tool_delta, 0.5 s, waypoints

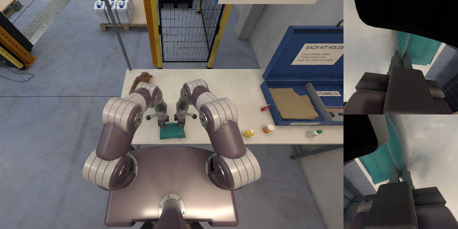R 63 920 403, 0 99 -11, 0 11 99, 13. L -64 921 395, 0 100 -9, -1 -9 -100, 13. Base. Head 0 62. Camera 1747, 0 88 47, 100 0 0

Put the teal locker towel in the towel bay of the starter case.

R500496502500500500491 L500504502500500500493 B500500500 E497500
